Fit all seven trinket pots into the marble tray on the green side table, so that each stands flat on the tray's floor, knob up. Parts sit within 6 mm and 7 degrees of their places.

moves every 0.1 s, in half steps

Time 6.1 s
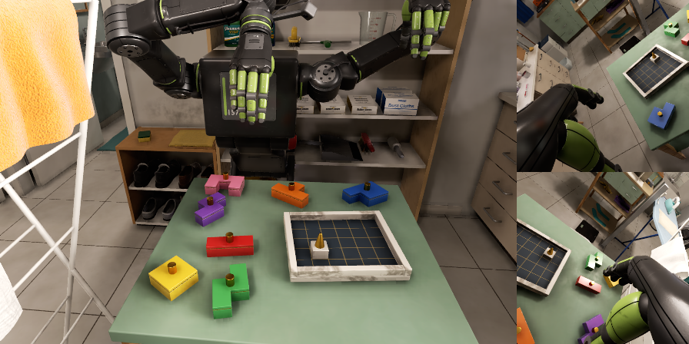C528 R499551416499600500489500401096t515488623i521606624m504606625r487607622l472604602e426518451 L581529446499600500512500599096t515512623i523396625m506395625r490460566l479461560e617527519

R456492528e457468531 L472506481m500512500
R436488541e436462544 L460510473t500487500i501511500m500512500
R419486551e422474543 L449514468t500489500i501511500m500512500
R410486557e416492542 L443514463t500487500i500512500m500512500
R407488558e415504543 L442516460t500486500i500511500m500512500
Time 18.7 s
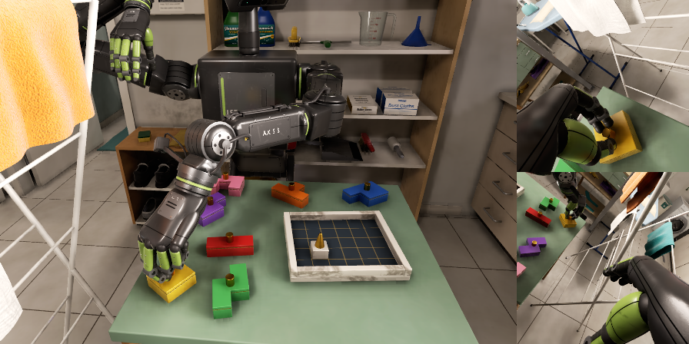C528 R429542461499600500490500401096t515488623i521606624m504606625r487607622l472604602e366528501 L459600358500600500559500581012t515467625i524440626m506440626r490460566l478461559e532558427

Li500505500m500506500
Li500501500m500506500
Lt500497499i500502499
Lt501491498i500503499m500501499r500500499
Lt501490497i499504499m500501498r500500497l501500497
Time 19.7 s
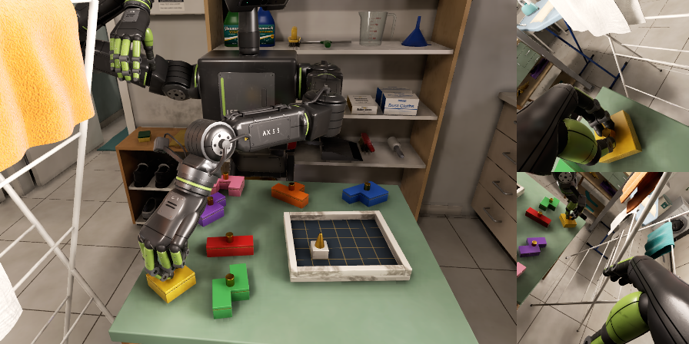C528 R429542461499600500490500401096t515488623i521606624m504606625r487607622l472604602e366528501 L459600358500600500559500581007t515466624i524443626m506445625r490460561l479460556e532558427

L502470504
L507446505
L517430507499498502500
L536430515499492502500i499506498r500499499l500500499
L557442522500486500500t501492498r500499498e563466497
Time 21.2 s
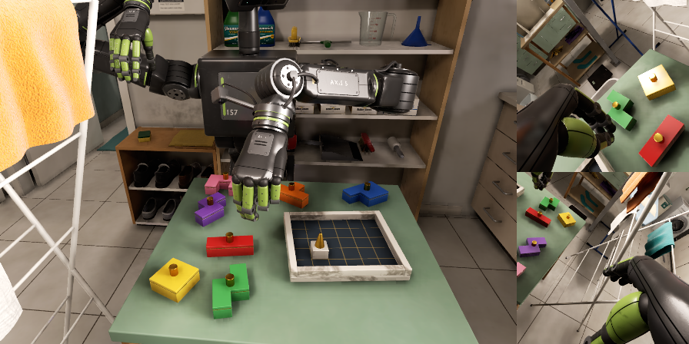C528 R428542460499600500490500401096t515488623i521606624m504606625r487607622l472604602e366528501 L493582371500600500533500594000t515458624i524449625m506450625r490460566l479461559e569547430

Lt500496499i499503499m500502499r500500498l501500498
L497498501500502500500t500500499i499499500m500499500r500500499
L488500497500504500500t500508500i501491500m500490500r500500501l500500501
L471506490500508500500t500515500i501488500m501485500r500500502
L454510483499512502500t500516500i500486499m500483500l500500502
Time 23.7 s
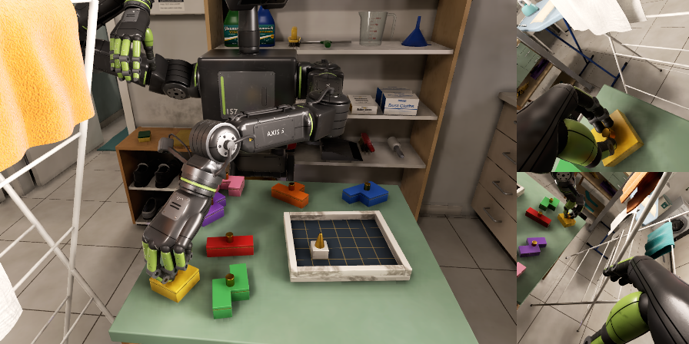C528 R429542461499600500490500401096t515488623i521606624m504606625r487607622l472604602e365528501 L460600358500600500560500580012t515468624i523441625m507441625r490460566l478461560e534558427

L502496501i500505500m500505500
Lt500496500i500505500m500505500
Lt500501500i500500499m500506500
Lt500496499i500502499m500502499r500500499l500500499
Lt500491497i499503499m499502498r500500497l501500497
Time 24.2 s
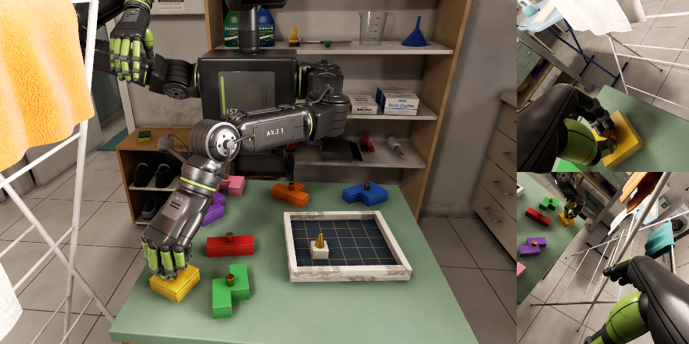C528 R429542461499600500490500401096t515488623i521606624m504606625r487607622l472604602e365528501 L460600358500600499560500580009t515468625i524443625m507446626r490460566l478461560e534558427

Lt500492498m499500499
Lm500502498r500500497l501500497
L502496501i500504499m500503499r500500497l500500498
L502486501l500500498
L502470504
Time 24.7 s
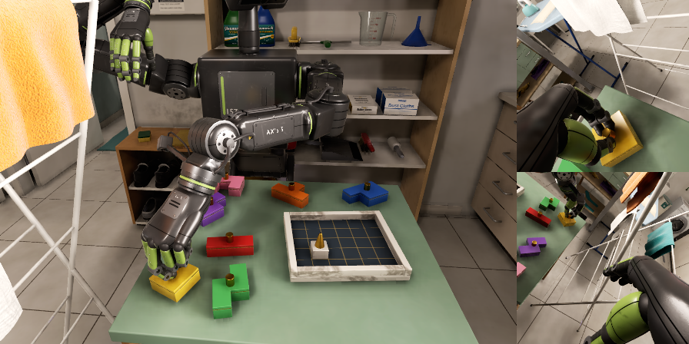C528 R429542460499600500490500401096t515488623i521606624m504606625r487607622l472604602e366528501 L460598358500600500560500580007t515466624i524444626m506445626r490460561l479461555e533557427

L507448505500498500500r500499498l500499498
L515430506t501493498
L534428514500494500500
L557440522500490500500t501492498i499505498m500503498r499499498l500499499
L583462530500486500500l500499499
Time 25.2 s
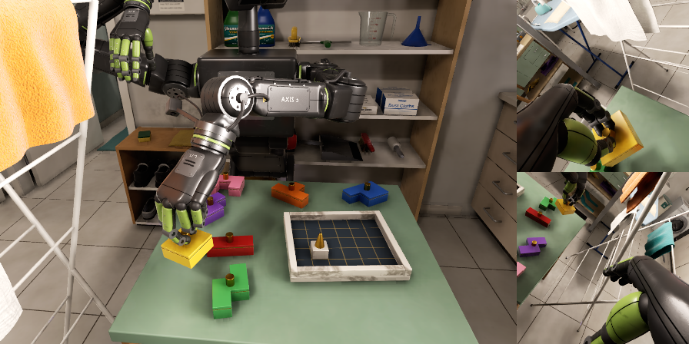C528 R428542461499600500490500401096t515488623i521606624m504606625r487607622l472604602e366528501 L469583361500600499555500584007t515466624i524444626m506445625r490459559l478459553e542550426

L598480538502484501500e609488507
L605490541502482501500r500499499e611490515
L604494542503482499500e603496522
L604498542501482498500e596498527
L604500540501482498500e597504535
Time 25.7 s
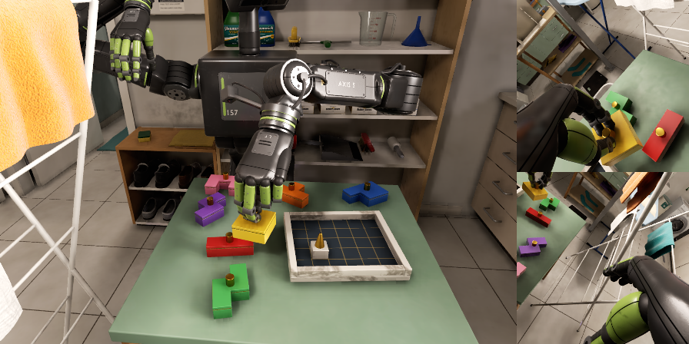C528 R429542461499600500490500401096t515488623i521606624m504606625r487607622l472604602e366528501 L495581370500600499541500591007t515466624i524444625m506445625r490458558l478459553e571548431

L605498541503482499500e591502541
L605498541503482499500e588506546
L605500541500482500500e581504551
L604498540500482500500
L604498540503482499500
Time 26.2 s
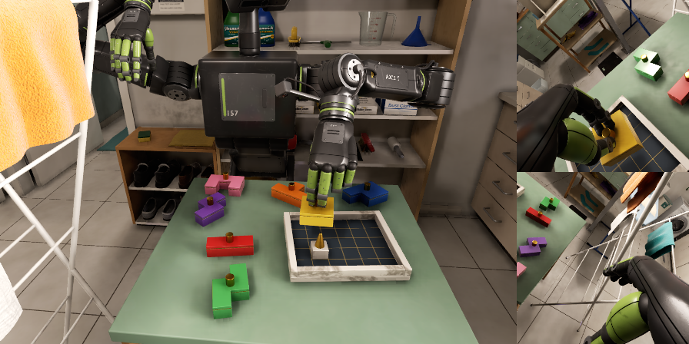C528 R429542461499600500490500401096t515488623i521606624m504606625r487607622l472604602e366529501 L523582381499600500525500597007t515466624i524444625m506445625r490458558l478459553e595550444

L602496538503482499500
L598502538501484498500t502492498i498505498m500502499l500500499
L587508536501486498500
L562522526501490498500
L538536516
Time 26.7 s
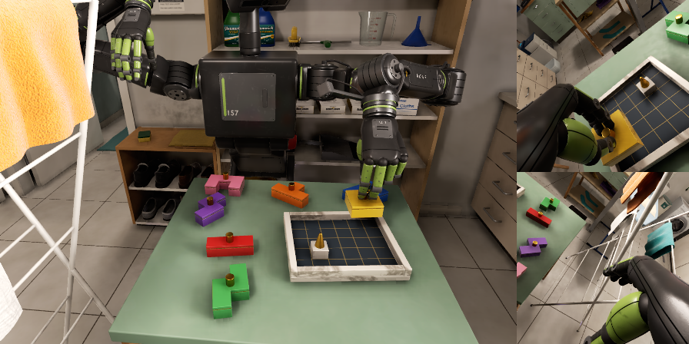C528 R429541461499600500490500401096t515488623i521606624m504606625r487607622l472604602e366529501 L548584390499600500511500599007t515466624i524444625m506445625r490458558l478459552e611553460

L517538507500498500500
L503528502e506502509
L497514501
hold
hold
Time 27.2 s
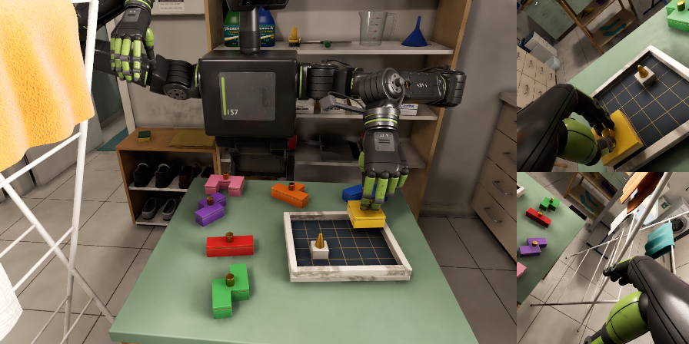C528 R429542461499600500490500401096t515488623i521606624m504606625r487607622l472604602e366528501 L550591390499600500510500599007t515466624i524444625m506445625r490458558l478459552e613555463

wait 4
L498498499
hold
hold
hold
L500498500499500502500
L502500501497500505500
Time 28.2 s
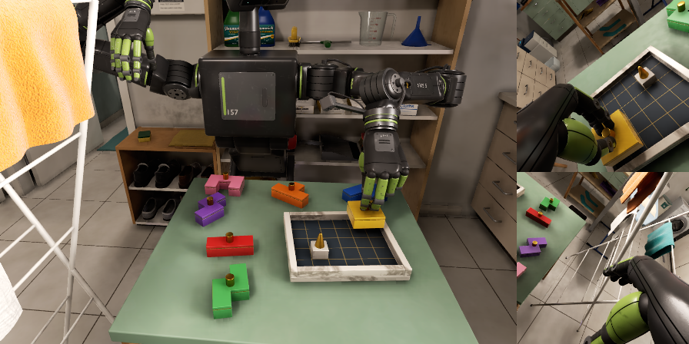C528 R429541461499600500490500401096t515488623i521606624m504606625r487607622l472604602e366528501 L550591390499600500510500599007t515466624i524444625m506445625r490458558l478459552e613555462

L502504501497500505500
L502506501498500503500
L500508500
L499508502
L499508502
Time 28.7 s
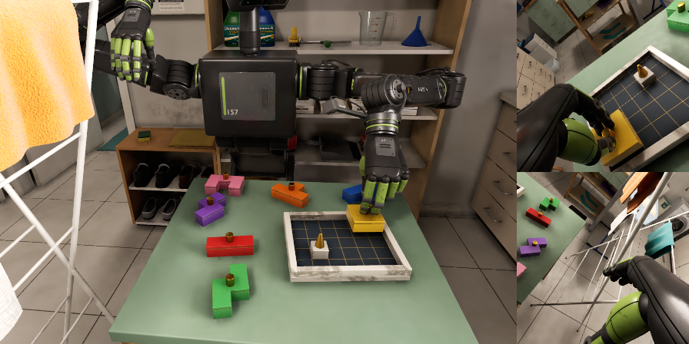C528 R429541461499600500490500401096t515488623i521606624m504606625r487607622l472604602e366528501 L550593390496600499510502599007t515466624i524444625m506445625r490458558l478459552e614556464

L500506500
L500506500
L499506502
L501508503
L504506505
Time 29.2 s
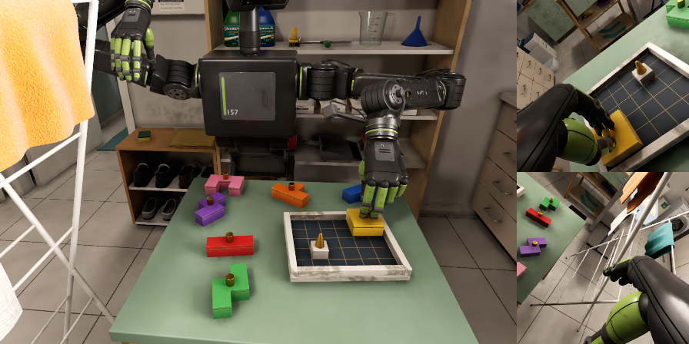C528 R429541461499600500490500401096t515488623i521606624m504606625r487607622l472604602e366528501 L550596390496600499510502599007t515466624i524444625m506445625r490458558l478459552e614557464

L505506506
L505504506m500501500l501500500
L504502505
L501500503
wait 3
L499500502500498500500t501495499i499505499
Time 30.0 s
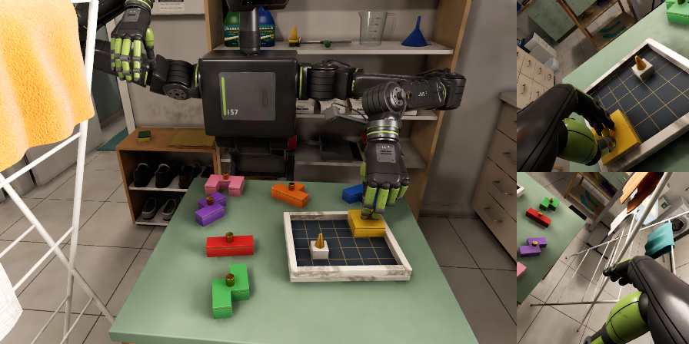C528 R429541461499600500490500401096t515488623i521606624m504606625r487607622l472604602e366528501 L551597391496600498510502599007t515466624i524443625m506444626r490458558l479459552e615557466

L499500502500496500500t500498500i500502500m500501500
Lt500501500i500499500m500499500
Lt500503500i500497500m500497500
Lt500505500i500495500m500494500
Lt500505500i500493500m500491500r500502503l500501503
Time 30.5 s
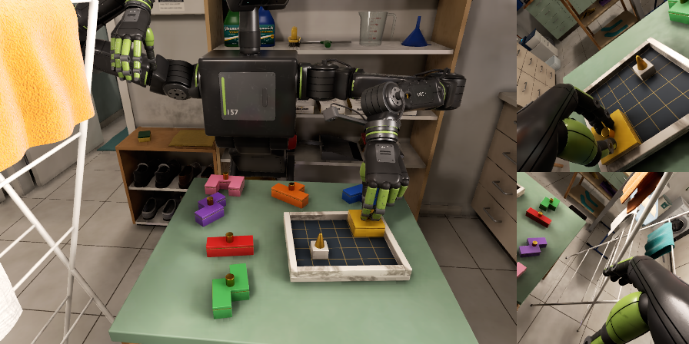C528 R429541461499600500490500401096t515488623i521606624m504606625r487607622l472604602e366528501 L551597391496600499508502600013t515469625i524440626m506441626r490458558l479459552e615557466

Lt500502500i500495500r500502504
Li500498500m500497500r500503504
L500496500r500500505l500500502
L500488500m500501500
L499476502r500499503l500500502
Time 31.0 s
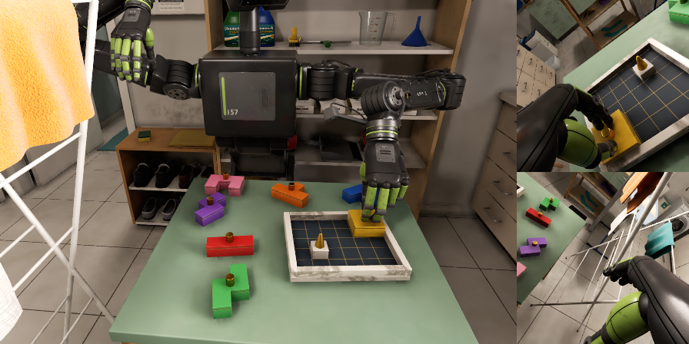C528 R429541461499600500490500401096t515488623i521606624m504606625r487607622l472604602e366528501 L551596391496600498508502600020t515471625i524436626m506435626r490460564l478460556e615557466

L491462506500498500500r500500502
L478454514500496500500t500505500i500495500m500495500l500500502
L454460529500494500500
L432476543501494498500
L419490551501492498500e464478453
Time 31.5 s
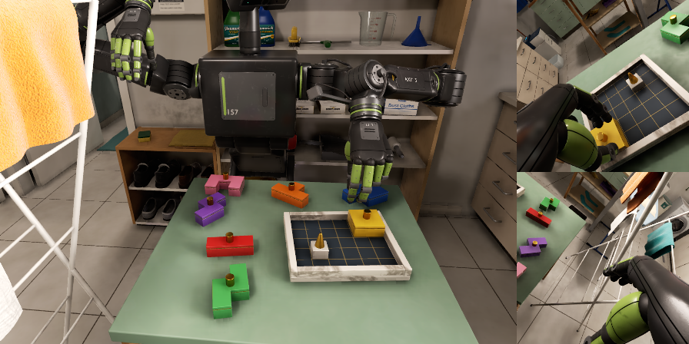C528 R429541461499600500490500401096t515488623i521606624m504606625r487607622l472604602e366528501 L542587397497600498504502600029t515475625i524431626m506431626r490460566l478460558e611554460

L414498555501490498500l501501501
L413502557501488498500
L411502555501490498500
L411502555503490499500
L413502557503490499500
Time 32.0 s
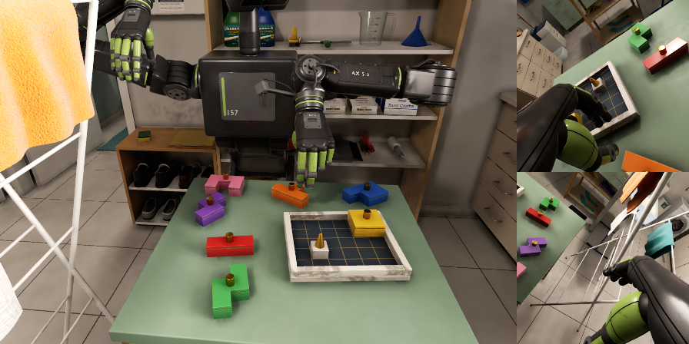C528 R429541461499600500490500401096t515488623i521606624m504606625r487607622l472604602e366528501 L518588413498600498494501600030t515476625i524431626m506431626r490460566l479461559e595549444

L412502558503490499500e400462441
L410502557503490499500e392432455
L410502557503490499500e384416471
L412502558502490501500e379410490
L412504558502490501500e373428498
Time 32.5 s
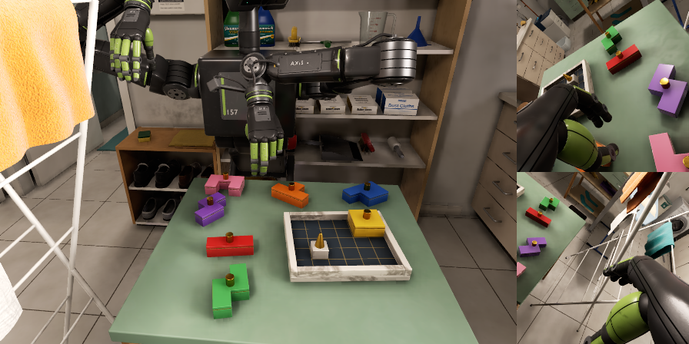C528 R429542461499600500490500401096t515488623i521606624m504606625r487607622l472604602e366528501 L496589427500600499486501599030t515476625i524431626m506431626r490460566l479461559e564531433

L416506556501488498500e376458497
L427514550503490499500
L441520540502494501500
L466522525502496501500
L488520511
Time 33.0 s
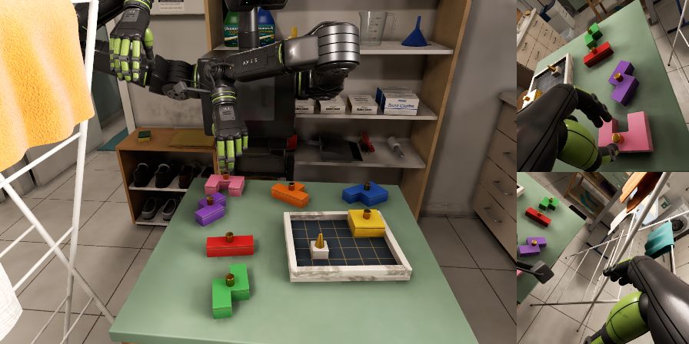C528 R428542461499600500490500401096t515488623i521606624m504606625r487607622l472604602e366528501 L476593440500600500477500597030t515476625i524431626m506431626r490460566l479461559e538527433

L498512503
hold
hold
hold
hold
hold
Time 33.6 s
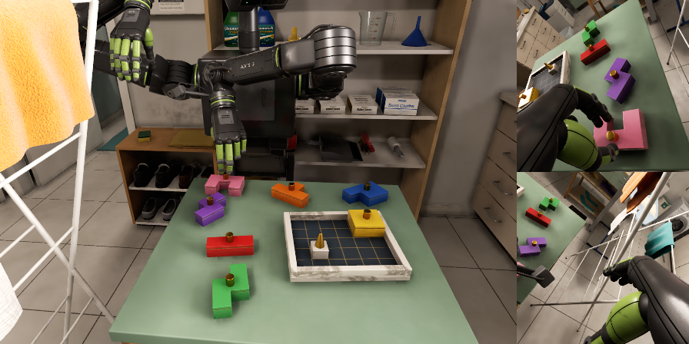C528 R429542461499600500490500401096t515488623i521606624m504606625r487607622l472604602e366528501 L475595441500600500477500597030t515476625i524431626m506431626r490460566l479461559e536528433

L504498501
hold
hold
hold
L506502499t500496499i500503499m500502499
L507508497t500493499i499505499m500504499r500500498l500500498
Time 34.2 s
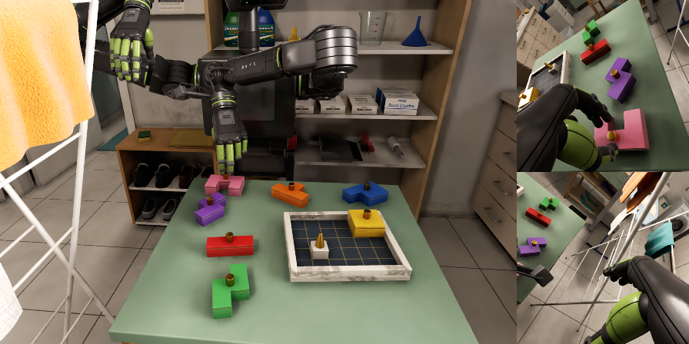C528 R429542461499600500490500401096t515488623i521606624m504606625r487607622l472604602e366528501 L476596440500600500477500597027t515474624i524433625m506432625r490460566l479461559e537528433

L507518497t500495500i500506500m500505500r500499500l500500501
L506524499t500497500m500504500r500500501l500500501
L503520499t500497500i500504500m500504500r500500501
L502514501t500497500i500506500m500505500
Lt500501500m500505500
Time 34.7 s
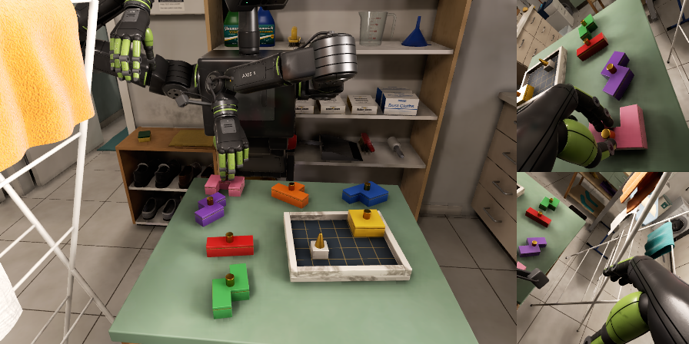C528 R429542461499600500490500401096t515488623i521606624m504606625r487607622l472604602e366528501 L476601440500600500477500597014t515468624i524441626m506439625r490460566l479461560e537531432

Li500505500m500505500
L502498501i500506500m500505500
Li500506500m500505500
Li500501499m500505500
Lm500505500
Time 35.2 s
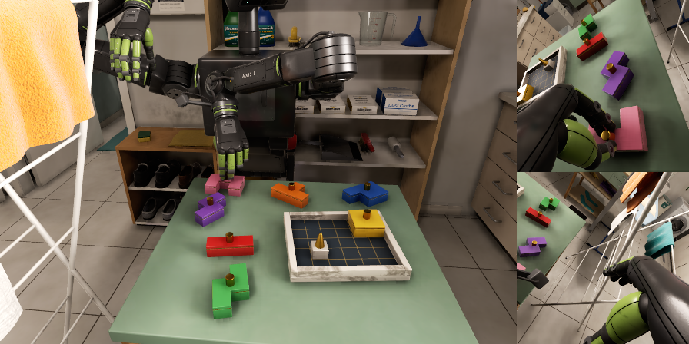C528 R429542461499600500490500401096t515488623i521606624m504606625r487607622l472604602e366528501 L476601440500600500477500597010t515471624i524446625m507446625r490460566l479461560e537531432

Lt500496499i499503499m500501499r500500499
Lt500493499i499505500r500500497l500500498
Lt500494499
Lm500501499r500500497l501500497
Lm499502499r500500497
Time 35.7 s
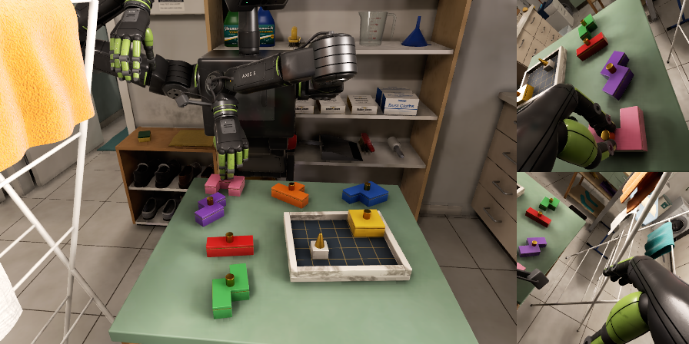C528 R429542461499600500490500401096t515488623i521606624m504606625r487607622l472604602e366528501 L476601440500600500477500597008t515469624i524448626m507446625r490460563l479461557e536531432

L503488499t501495499l501499498
L503474499r500499498l500499498
L506452499i499504498
L511436495500504500500r500499499e524450521
L521436483500512500500r500499499l500500499e547440527
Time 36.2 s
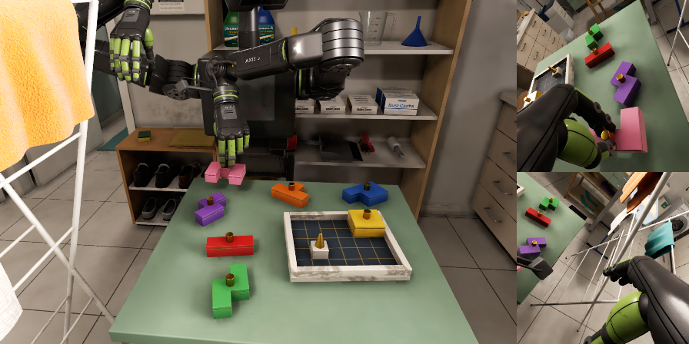C528 R429542461499600500490500401096t515488623i521606624m504606625r487607622l472604602e366528501 L478590439500600500479500598007t515469624i524448626m506446625r490459560l479460555e540525434

L536444472500518500500t501493498i499505498m500503499r500499498e573462521
L554460457499526502500t501492498i499506498l500500498e600494510
L565474445499534502500r499499498e620518509
L571488439500538500500l500499499e627542509
L573496439498538499500e622556516
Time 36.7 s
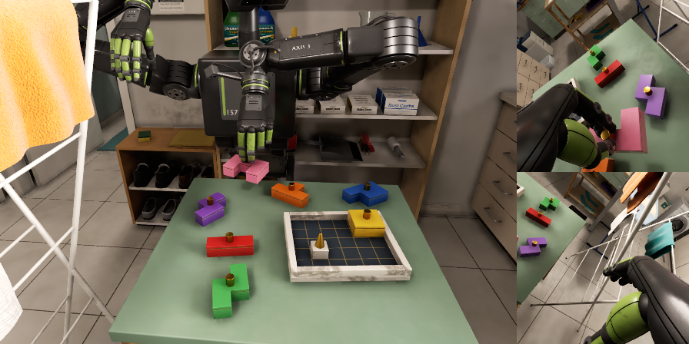C528 R429542461499600500490500401096t515488623i521606624m504606625r487607622l472604602e366528501 L493582425500600501508499600006t514469624i524449626m506446625r490458558l478459553e568525437

L571498439497536501500e616552529
L570498441497536501500
L572498440498538499500
L572498440500538500500
L571498439500538500500
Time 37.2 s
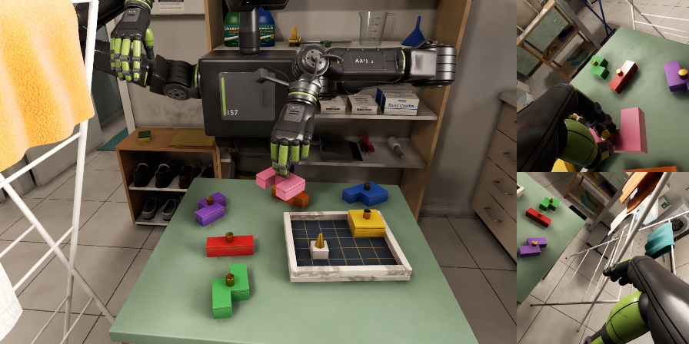C528 R429542461499600500490500401096t515488623i521606624m504606625r487607622l472604602e366528501 L512582408500600501542499591006t514469624i524449626m506446625r490458558l478459553e596539447

L571498439497538501500
L570498441497538501500
L570498441498538499500e530518528
L571498439498538499500
L571496439498536499500
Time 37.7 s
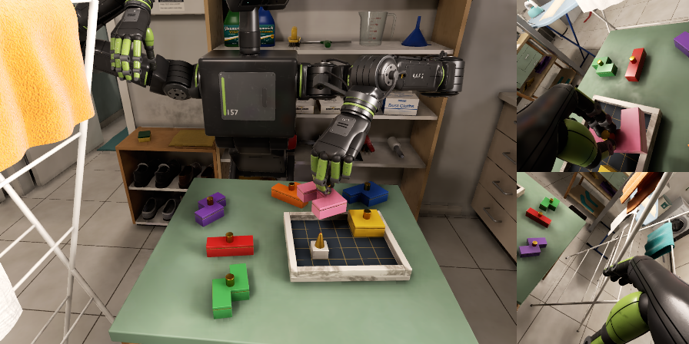C528 R429541461499600500490500401096t515488623i521606624m504606625r487607622l472604602e366528501 L531582391500600501571499571006t514469624i524449625m506446625r490458558l478459553e606546455

L570498441498536499500
L570498441498538499500t502493498i498506498r500500499l501500499
L566500443498538499500
L562504445498534499500
L551514457498526499500
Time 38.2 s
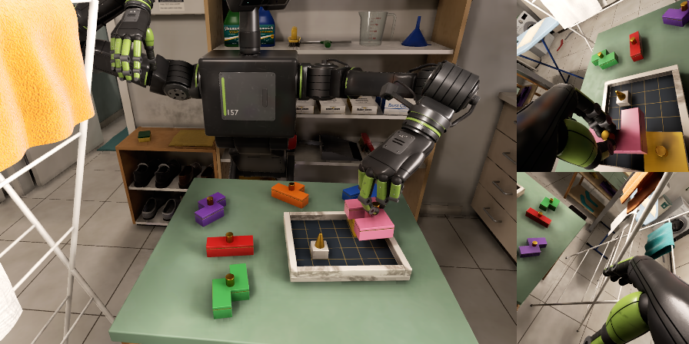C528 R429542461499600500490500401096t515488623i521606624m504606625r487607622l472604602e366528501 L549583375500600501590499544006t515469624i524449626m506447625r490458557l479459552e602551450

L538522470498516499500
L520524485498508499500
L508520496
L502512501
hold
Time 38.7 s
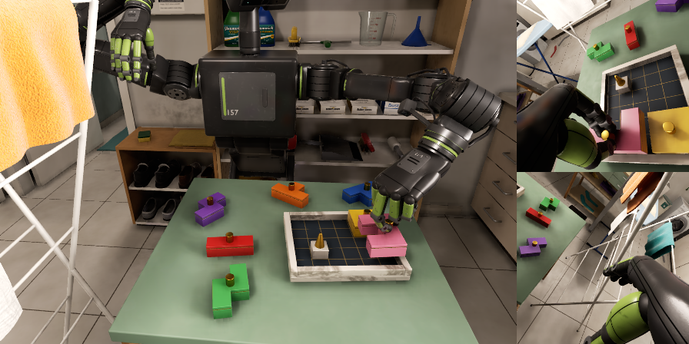C528 R429542461499600500490500401096t515488623i521606624m504606625r487607622l472604602e366528501 L553589372501600501592499539006t515469624i524449626m506447625r490458557l479459552e600553448

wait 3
L499496502
L498496503
hold
hold
L499496502
hold
L499496502499500502500
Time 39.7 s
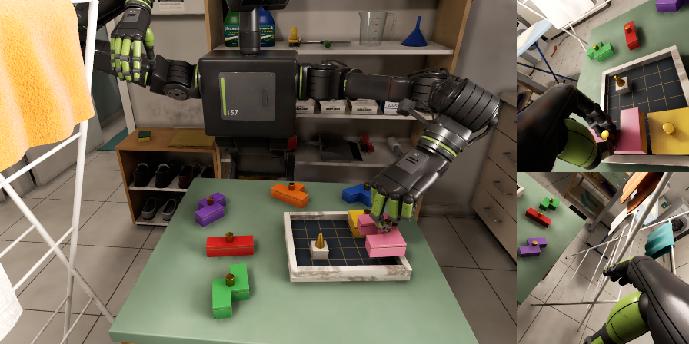C528 R429542461499600500490500401096t515488623i521606624m504606625r487607622l472604602e366528501 L552589372501600500592499539006t515469624i524449626m506447625r490458557l479459552e600553448

L499500504500500507500
L501502506499498512500
L501502506499498509500
L499502504
L499504502
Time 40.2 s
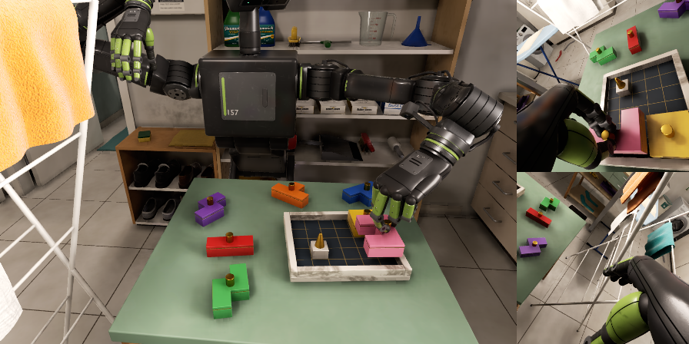C528 R429541461499600500490500401096t515488623i521606624m504606625r487607622l472604602e366528501 L552590372495600500591505540006t515469624i524449626m506447625r490458557l479459552e602555449

L499506502
L499506502e502496504
L501506503
L501506503
L499508502
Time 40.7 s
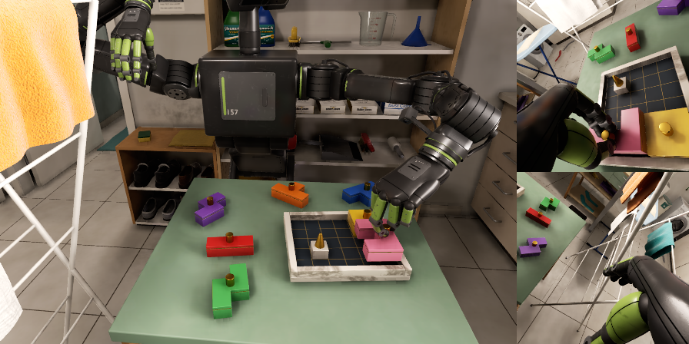C528 R429542461499600500490500401096t515488623i521606624m504606625r487607622l472604602e366528501 L552593372495600500591505540006t515469624i524449626m506447625r490458557l479459552e602555450

L499506502
L499506502
L502506501
L501506503
L501506503
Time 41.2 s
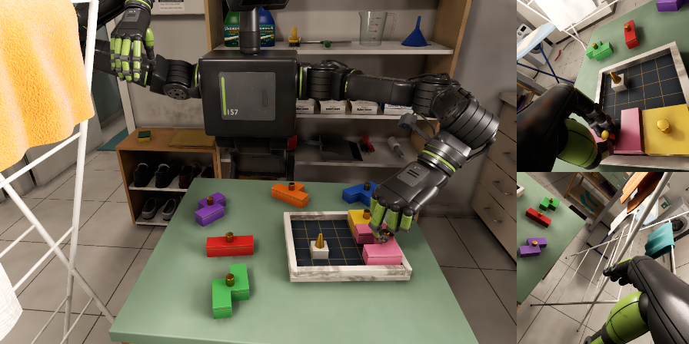C528 R429542460499600500490500401096t515488623i521606624m504606625r487607622l472604602e366528501 L552595372495600500591505540006t515469624i524449626m506447625r490458557l479459552e602557450

L502506501
L504506501
L503504502
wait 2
L499498502t502495499i498504498m500501499
L499500502500502500500t501498500i499501500m500501500
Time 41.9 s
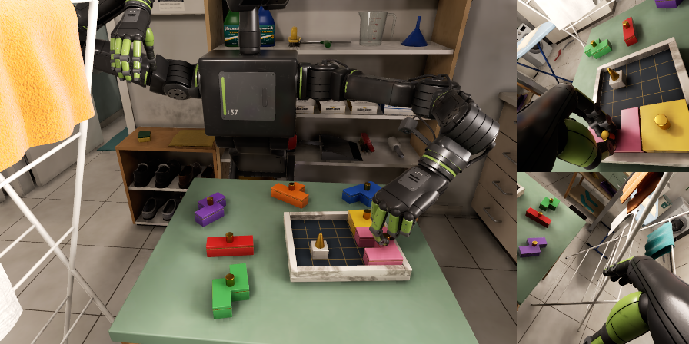C528 R429542461499600500490500401096t515488623i521606624m504606625r487607622l472604602e366528501 L553597372495600500591505540006t515469624i524449626m506447625r490458557l479459552e603557450

Lt500501500i500499500m500499500
L499498502500502500500t500503500i500497500m500497500
Lt500505500i501494500m500495500
Lt500506500i501485500m500490500r500501504l500501503
Li500490499m500492500
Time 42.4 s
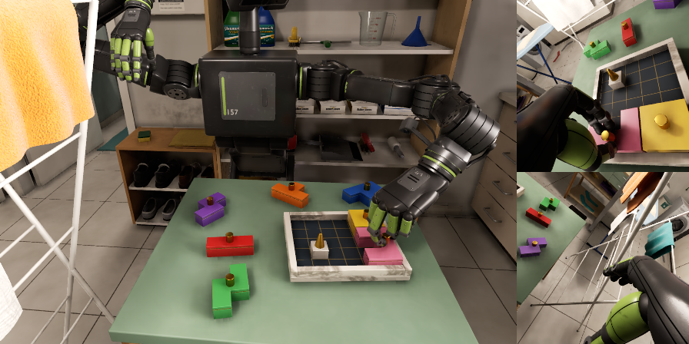C528 R429542461499600500490500401096t515488623i521606624m504606625r487607622l472604602e366528501 L553597372494600500592505539014t515472624i524444626m506442625r490458557l479459552e602557449

Lt501504500
L502496501t501498500r500500502l501502503
L502488501t500494500r500500502l501502503
L499476504i500501500r500500502
L499462512r500500502l500500502
